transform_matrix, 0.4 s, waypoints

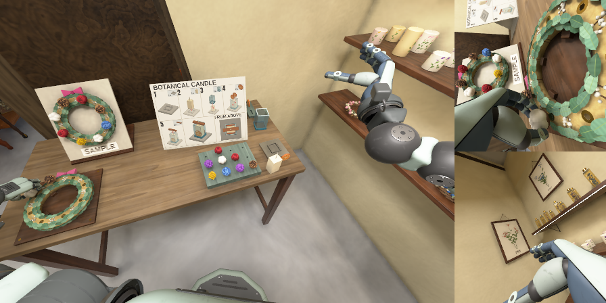R 554 -204 498, 80 60 0, 55 -74 39, 81, tips 13 -10 103, 18 89 104, 3 90 105, -11 90 102. L 343 765 73, 20 51 -84, -92 39 2, 29, tips 13 -17 105, 21 -59 106, 5 -58 105, -9 -36 47. Base. Camera 130 12 674, 63 7 -77, 11 -99 0
right matrix: -0.232 0.549 0.803 0.554 0.308 -0.741 0.596 -0.204 0.923 0.386 0.003 0.498; gripper: 0.081; thumb: 0.013 -0.010 0.103; index: 0.018 0.089 0.104; middle: 0.003 0.090 0.105; ring: -0.011 0.090 0.102
left matrix: -0.338 -0.920 0.200 0.343 -0.767 0.393 0.508 0.765 -0.546 0.018 -0.838 0.073; gripper: 0.029; thumb: 0.013 -0.017 0.105; index: 0.021 -0.059 0.106; middle: 0.005 -0.058 0.105; ring: -0.009 -0.036 0.047
base: 0.000 0.000 0.000

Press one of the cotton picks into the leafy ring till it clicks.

right matrix: -0.233 0.548 0.803 0.553 0.307 -0.742 0.596 -0.205 0.923 0.386 0.005 0.498
left matrix: -0.337 -0.920 0.201 0.344 -0.765 0.392 0.511 0.765 -0.549 0.018 -0.836 0.070; gripper: 0.030; thumb: 0.012 -0.017 0.105; index: 0.021 -0.060 0.106; middle: 0.005 -0.059 0.105
